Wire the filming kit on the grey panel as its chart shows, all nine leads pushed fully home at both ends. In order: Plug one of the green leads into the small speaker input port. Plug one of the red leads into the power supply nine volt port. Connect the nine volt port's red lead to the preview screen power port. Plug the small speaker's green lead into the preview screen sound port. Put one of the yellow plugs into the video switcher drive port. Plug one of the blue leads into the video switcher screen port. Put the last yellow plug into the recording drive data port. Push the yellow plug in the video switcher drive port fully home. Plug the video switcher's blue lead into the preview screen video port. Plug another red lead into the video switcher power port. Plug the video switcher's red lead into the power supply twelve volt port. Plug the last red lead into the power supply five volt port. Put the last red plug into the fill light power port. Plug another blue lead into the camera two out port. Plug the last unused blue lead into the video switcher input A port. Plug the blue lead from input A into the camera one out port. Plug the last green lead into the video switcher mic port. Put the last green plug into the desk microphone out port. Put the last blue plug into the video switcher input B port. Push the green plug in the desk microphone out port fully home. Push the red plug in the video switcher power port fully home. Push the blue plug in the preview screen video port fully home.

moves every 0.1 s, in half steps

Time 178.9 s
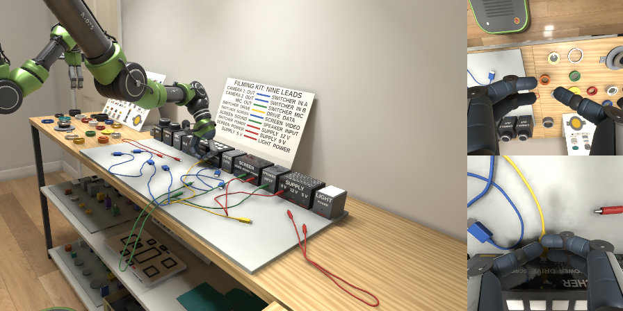C519 R478603532497600497424500565001t500489629i512504628m488509630e428530470 L351555573500600500445500583020t500519630i512482631m488482631e327551499

hold
R500498498
R502498498
R504498500
R504498500
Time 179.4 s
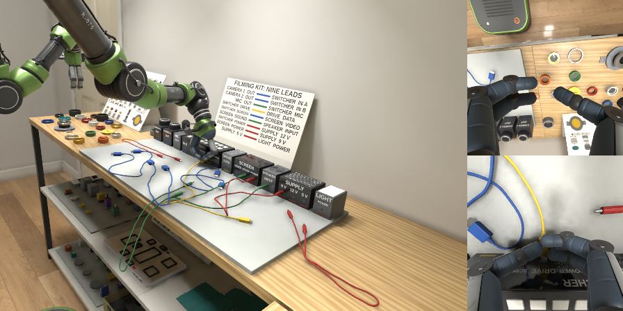C519 R479603532497600497424500565001t500489629i512504628m488510630e428530470 L351555573500600500445500583020t500519630i512482631m488482631e327551499

R504498502
R504498502
hold
hold
hold
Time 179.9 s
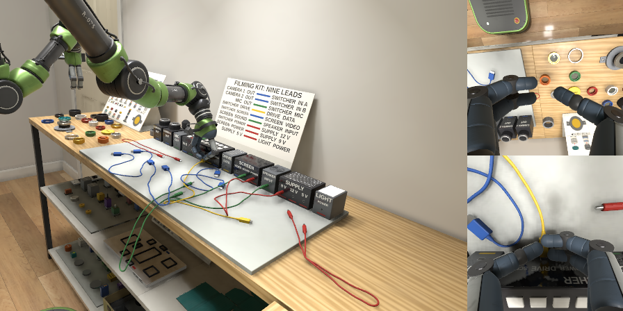C519 R479603533497600497424500565001t500489629i512504628m488510630e429529471 L351555573500600500445500583020t500519630i512482631m488482631e327551499

R498498496
R496498494
hold
R498500494
R500502496
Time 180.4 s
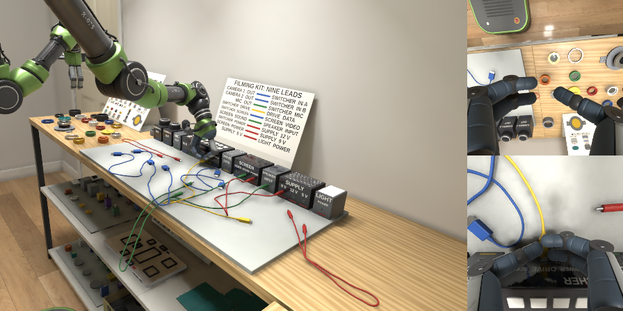C519 R479603533497600497424500565001t500489629i512504628m488510630e429529470 L351555573500600500445500583020t500519630i512482631m488482631e327551499

hold
R502500500
R504498502
hold
R504498502
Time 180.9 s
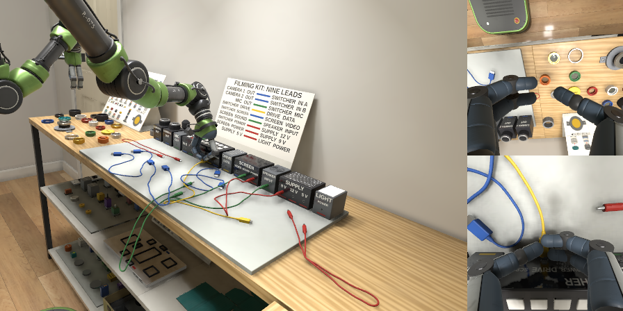C519 R479604533497600497424500565001t500489628i512504628m488510630e429529471 L351555573500600500445500583020t500519630i512482631m488482631e327551499

hold
hold
hold
hold
hold
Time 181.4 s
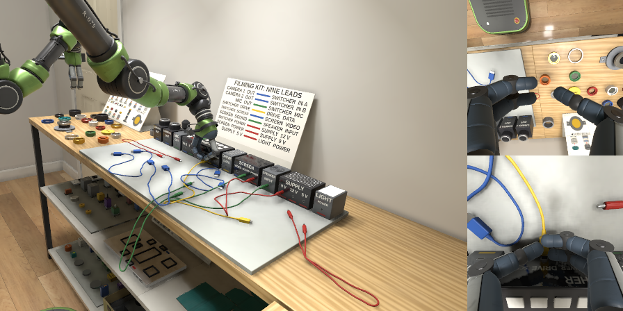C519 R480604533497600497424500565001t500489628i512504628m488510630e429528471 L351555573500600500445500583020t500519630i512482631m488482631e327551499

Rt500506496i500498500m500493496
Rt500510493i500495498m500489494
Rt500512492i500495497m500488493
hold
R500498500
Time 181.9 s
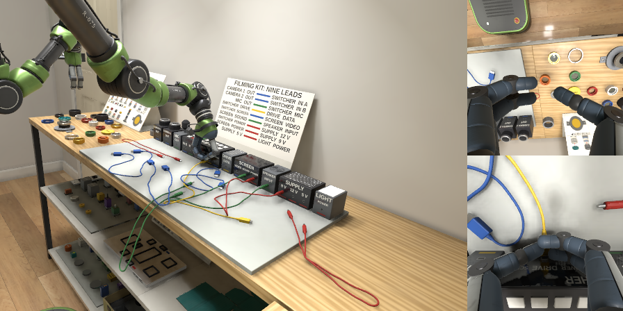C519 R480604533497600497424500565000t500490628i512500626m488511631e429528471 L351555573500600500445500583020t500519630i512482631m488482631e327551499

R502498502i500498499m500486492
R504496502
R504496504
R506496504
Rt500510494m500484489
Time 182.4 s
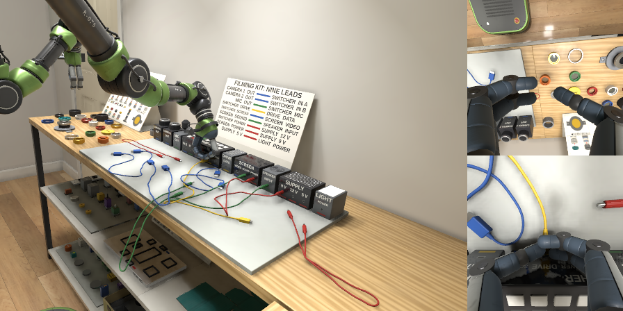C519 R480604534497600497424500565000t500492627i512500626m488512633e430527472 L351555573500600500445500583020t500519630i512482631m488482631e327551499

R504498502
R500500498
Rt500509495
hold
hold
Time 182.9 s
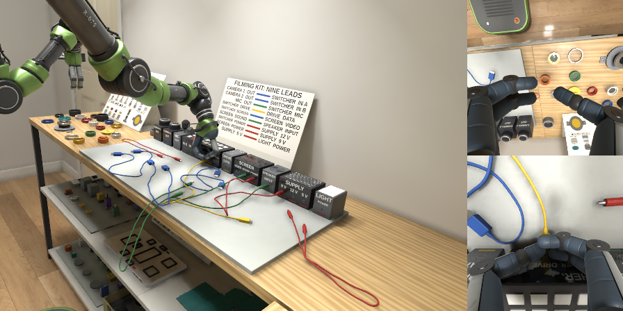C519 R481604534497600497424500565000t500492627i512500626m488512633e430527472 L351555573500600500445500583020t500519630i512482631m488482631e327551499

Rt500507496m500487491
Rt500502499i500499500m500495498
Rt500499500i500501500m500501500
Rt500498500i500502500m500502500
Rt500496500i500504500m500504500
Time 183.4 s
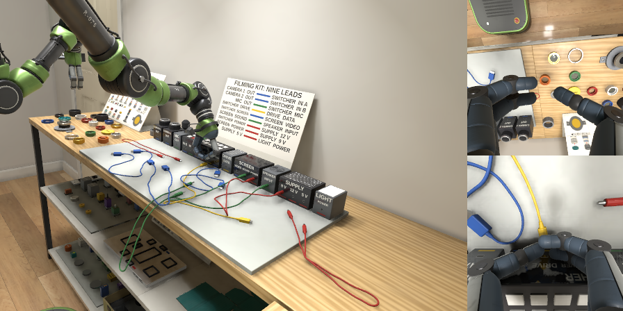C519 R481604534497600497424500565000t500490627i512501626m488513633e430527472 L351555573500600500445500583020t500519630i512482631m488482631e327551499

Rt500491501i500512502m500508499
Rt500492502i500515503m500506499
Ri500513503m500504499
Rt500497501m500501499
Ri500504501
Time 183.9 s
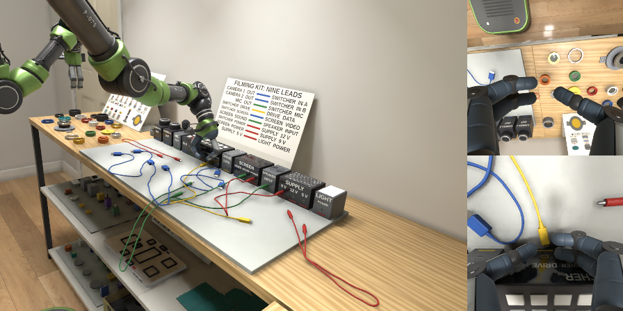C519 R481604534497600497424500565020t500481629i512517630m488519631e430527472 L351555573500600500445500583020t500519630i512482631m488482631e327551499

Rt500499501i500502501
hold
R498498498
R496498496
R494498494
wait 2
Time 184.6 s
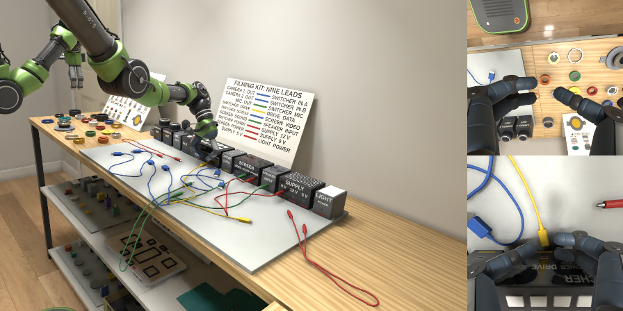C519 R480604533497600497424500565021t500480630i512518630m488519631e430528472 L351555573500600500445500583020t500519630i512482631m488482631e327551499

R498498496
hold
hold
R498500494502496498500t500499500i500501501m500501500
R496502490504492498500
R495506486504488496500i500501500
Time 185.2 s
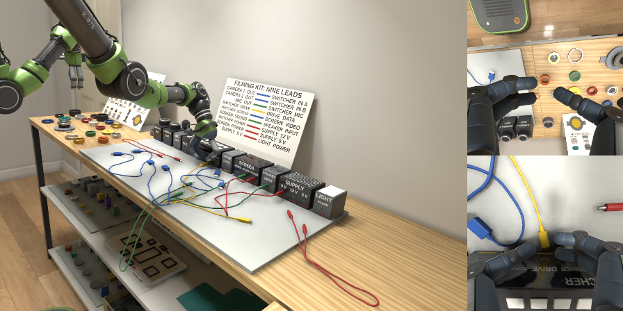C519 R480604533498600498422500563022t500480630i512519631m488520631e429529470 L351555573500600500445500583020t500519630i512482631m488482631e327551499

R495508486506486496500
R496514488504490496500
R498520492
R498522496
R500522498
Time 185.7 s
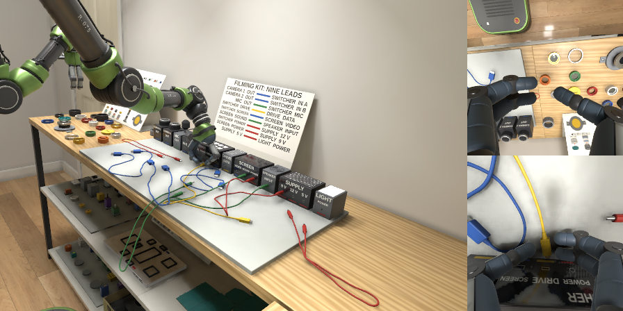C519 R479607531500600500419500559023t500479630i512519631m488520631e427533466 L351555573500600500445500583020t500519630i512482631m488482631e327551499

R500516498
R500512498
hold
R498504498
hold
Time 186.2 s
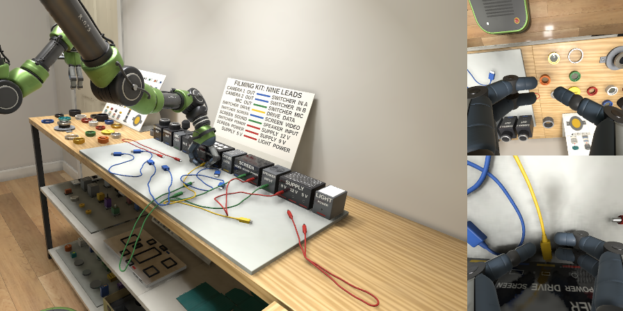C519 R479609531500600500419500559023t500480629i512519631m488520631e427532467 L351555573500600500445500583020t500519630i512482631m488482631e327551499

hold
Rt500503501i500496500m500495500
Rt500504501i500495500
Ri500495500m500495500
Rt500505500i500495500m500494500
Rt500505500i500495500m500494500
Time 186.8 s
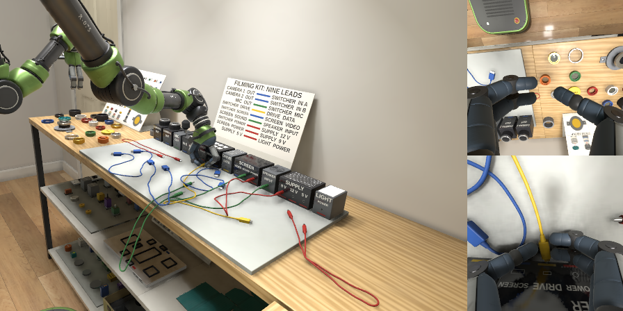C519 R480609531500600500419500559013t500483630i512513631m488513631e427532467 L351555573500600500445500583020t500519630i512482631m488482631e327551499

Rt500505500i500495500m500494500
Rt500501500i500495500m500499499
Ri500495500
Rt500502499i500499499m500497499
Rt500505498i500499498m500495498
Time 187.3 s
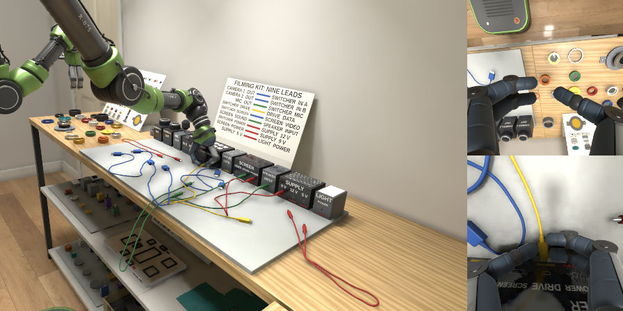C519 R480609531500600500419500559009t500483629i512509631m488510631e427532467 L351555573500600500445500583020t500519630i512482631m488482631e327551499

hold
R496498498m500497499
R496490498
R496482498i500498499
R498472500
